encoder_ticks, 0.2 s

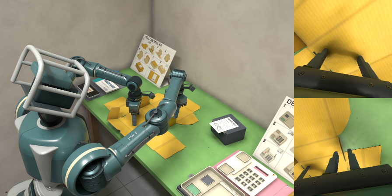R joints 98 -1 -92 33 -81 100 -143, 596 -52 902, -8 1 -100, -5 -100 0, 26. L joints 103 28 -105 91 101 -80 13, 488 109 835, 1 0 -100, -74 -68 0, 83. Torso joints 255. Base. Camera -250 -874 1816, 52 63 -57, 77 -64 0
3168,2035,1003,2419,1128,3184,426,26,3216,2370,849,3088,3196,1134,2199,83,255,0,0,2048

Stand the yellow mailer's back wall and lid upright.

3137,2040,994,2431,1117,3150,430,26,3203,2366,835,3091,3180,1146,2199,84,254,0,0,2048
